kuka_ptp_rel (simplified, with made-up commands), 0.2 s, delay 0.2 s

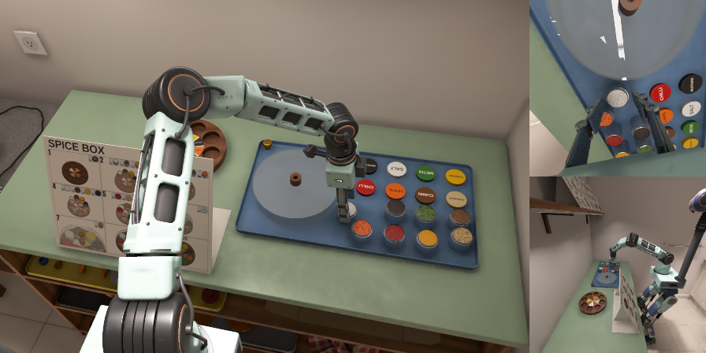R joints -12 62 -54 94 54 50 33, 517 -260 68, -1 -15 -99, 100 -5 0, 61. Torso joints 395. Base. Camera -165 -257 1043, 59 18 -79, 22 -97 -6

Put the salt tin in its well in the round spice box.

PTP_REL {A1 0.07, A2 0.14, A3 0.17, A4 -0.05, A5 0.07, A6 -0.15, A7 0.00}
